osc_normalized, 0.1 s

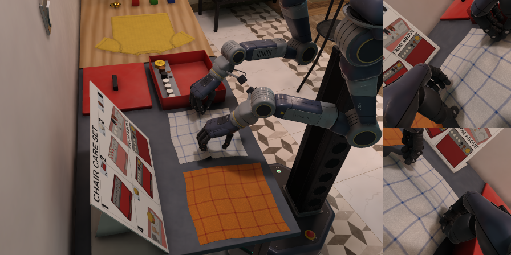R 378 -88 805, 4 0 -100, 95 31 4, 0, tips 14 39 122, 21 46 124, 4 45 123, -12 49 122, -28 51 110. L 375 93 815, 4 0 -100, -94 34 -4, 48, tips 15 -15 124, 21 -77 125, 4 -78 125, -13 -78 122, -28 -80 109. Base. Camera 631 851 1633, -16 -71 -69, -98 20 3

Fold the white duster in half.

[0.000, 0.000, 0.000, 0.000, 0.000, 0.000, 1.00, -0.006, -0.045, 0.018, 0.004, 0.024, 0.011, -0.007, 0.018, 0.012, 0.000, 0.000, 0.000, 0.000, 0.000, 0.000, 0.003, 0.000, -0.007, 0.000, 0.000, 0.000, 0.00, 0.000, 0.000, 0.000, 0.000, 0.000, 0.000, 0.000, 0.000, 0.000, 0.000, 0.000, 0.000, 0.000, 0.000, 0.000, 0.000, 0.000, 0.000]
